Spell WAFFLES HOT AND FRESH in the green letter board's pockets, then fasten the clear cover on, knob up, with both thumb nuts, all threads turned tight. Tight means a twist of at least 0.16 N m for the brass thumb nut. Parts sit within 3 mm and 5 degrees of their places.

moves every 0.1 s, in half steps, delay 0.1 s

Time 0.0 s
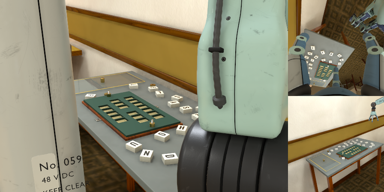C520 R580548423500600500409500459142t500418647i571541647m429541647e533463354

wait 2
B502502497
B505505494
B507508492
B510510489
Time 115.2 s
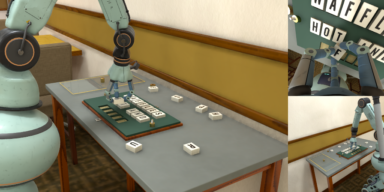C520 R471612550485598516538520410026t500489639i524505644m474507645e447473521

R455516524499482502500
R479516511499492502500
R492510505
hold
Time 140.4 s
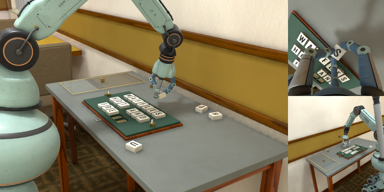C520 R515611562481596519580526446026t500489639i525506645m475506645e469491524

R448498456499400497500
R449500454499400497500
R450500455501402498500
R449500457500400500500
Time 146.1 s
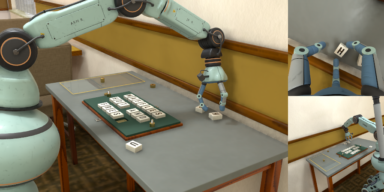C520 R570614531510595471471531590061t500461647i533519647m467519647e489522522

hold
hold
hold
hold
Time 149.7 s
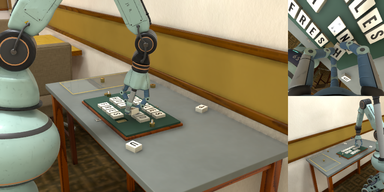C520 R487613521481598510566520427026t500489639i524506645m474506645e457476509

R464516497499542502500
R483518497499522502500
R494512499499508502500
hold
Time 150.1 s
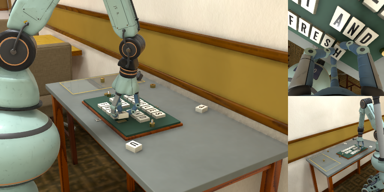C520 R482616521483598514548520415026t500489639i524506645m474506645e457476509

R500500500500500500500
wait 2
R499502502499500502500m541486472
R501506503
R501508503499498502500
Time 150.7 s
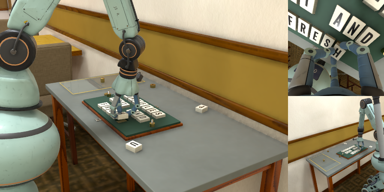C520 R481616521482598513548520415026t500489639i524506645m474506645e458476510

R502508501
R501506503
R501504506t500511494i469487481m533488481
R501506503507500500500t500504498i488496495m512496495
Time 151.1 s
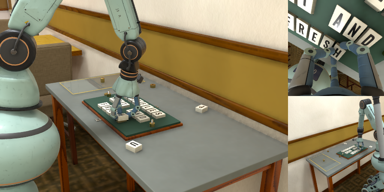C520 R482618522482597513549520415026t500489639i524506645m474506645e459477510

R499506497514500500500t500499500i501500500m499500500
R499508494518500497500t500496500i502501500m498501500
R499508494518500497500t500494501i504502500m497502500
R498502496513500498500t500486504i506507501m496507500
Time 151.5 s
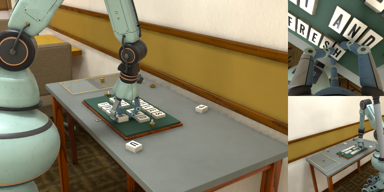C520 R482619521483596523549528417031t500486640i526506644m471507646e462478507

R498494499t500485505i507509502m496510501
R500486500t500487505i505512503m496511502
R500480500t500492503i503510502m499507501
R500486500i499503500m502501500
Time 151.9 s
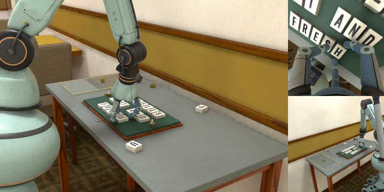C520 R482617521483595526549531419053t500470645i532517647m467517646e460477506

R500494500t500497501i498499500m503499500
hold
Ri498499500
R499498502t500505500i495497500m504498500
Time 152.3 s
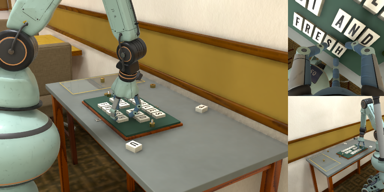C520 R482615521483595526549531419053t500466647i530517647m470517647e459476506

R496488514498500499500m504498500
R493478531t500505500i495497500m504497500
R487478558497498498500t500504500i496498500m504497500
R479484586495496497500t500504499i495497498m504497499
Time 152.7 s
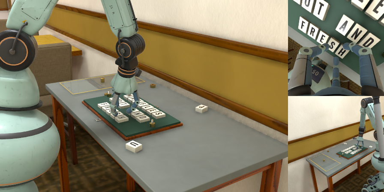C520 R480612528484596525550529418041t500472647i525514647m475514647e454474509

R473488604493494496500t500511496i485492494m514492495
R471490614493494496500t500500501i499500500m501500500
R472492617494496494500t500497502
R471494619494496494500t500495502
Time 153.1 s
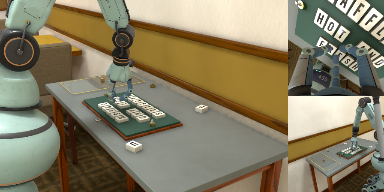C520 R474610552487597518554522419031t500476646i520512646m480512646e447473519

R472494617495496497500
R471496619496496495500
R470498620496494495500i501500500
R471500619496494495500
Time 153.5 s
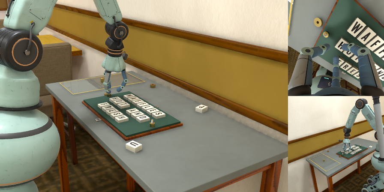C520 R468609574490599514557517420036t500474647i522513646m477513646e444475527

R472500617495496497500
R470500616495496497500
R469502618496496495500
R471504619496496495500
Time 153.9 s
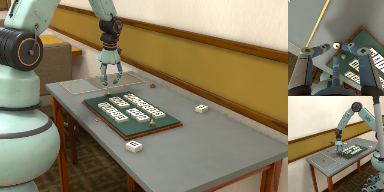C520 R461609602493599508561511422037t500474647i523513646m477513646e440484544

R471504619496496495500
R472504617496496495500
R470508616494494494500
R471510614495494492500
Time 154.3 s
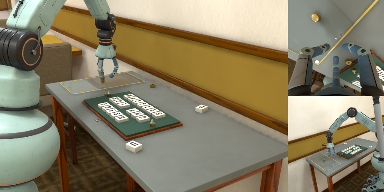C520 R455610628497600503564504423037t500474647i523513646m477513646e436497559

R475512597497496493500
R481514576498496496500
R489518548
R494518525
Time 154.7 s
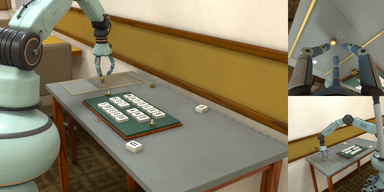C520 R450613644500600500566500425037t500474647i523513646m477513646e433512569

R497510508501500498500
hold
hold
hold
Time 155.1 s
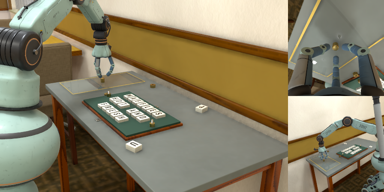C520 R450614646501600500566500425037t500474647i523513646m477513646e433513570

hold
R500516500
R497532501500498500500
R497534501
R499524502t500505500i496498500m503498500
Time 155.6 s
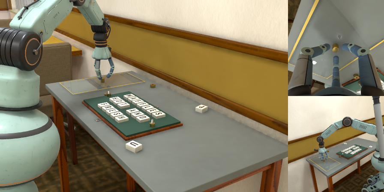C520 R450618646501600500567500426037t500474647i523513646m477513646e433516571

R500514500
Rt500505500i496498500m504498500
Rt500505500i496498500m504498500
Rt500505500i496498500m504498500
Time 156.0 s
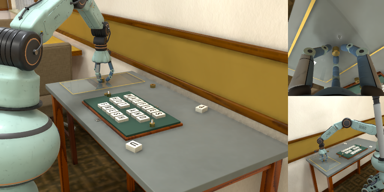C520 R450621646501600500567500426027t500479647i519511646m481511646e433517572

Rt500505500i496497500m504498500
Rt500505500i496497500m504498500
Rt500500499i496497500m504498500
Ri495497500m500499500
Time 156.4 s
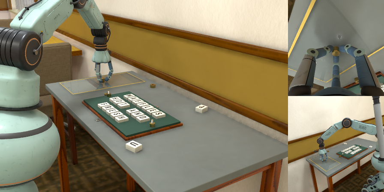C520 R450621646501600500567500426018t500484647i515508647m485509647e433517572

Rt500514493i485491491m514491491
Rt500527485i472484478m529483479
Rt500529483i469483474m531482475
R500498500t500524486i473485478m528484479
R500490500i473484478m528483479
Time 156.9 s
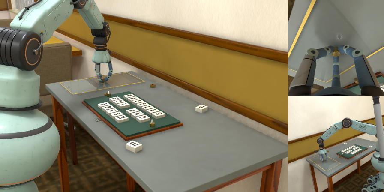C520 R450621646501600500567500426014t500486646i512507646m486509646e433517572

R500480500t500524486
R500466500t500526485i470482475m530481476
R502458497502502501500t500528482i467481471m533480472
R505454484500508500500t500531479i465479466m536478467
